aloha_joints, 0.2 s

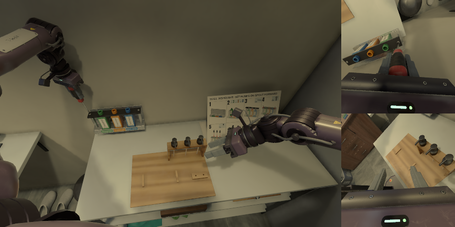R joints 103 45 -126 105 -23 33 -91, 447 -36 308, -16 73 -67, 91 -16 -38, 56. L joints 108 55 -124 44 -79 20 76, 541 587 342, 7 3 -100, 6 100 4, 29. Torso joints 918. Base. Head 16 47. Camera 132 24 809, 65 19 -73, 28 -96 0
[1.878, 0.956, -2.164, 0.769, -1.376, 0.346, 1.321, 0.26, 1.802, 0.787, -2.194, 1.831, -0.399, 0.583, -1.583, 0.51, 0.918, 0.000, 0.000, 0.000, 0.280, 0.820]

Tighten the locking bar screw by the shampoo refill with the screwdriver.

[1.917, 0.956, -2.259, 0.808, -1.324, 0.400, 0.848, 0.00, 1.800, 0.785, -2.194, 1.828, -0.398, 0.583, -1.583, 0.51, 0.919, 0.000, 0.000, 0.000, 0.280, 0.820]
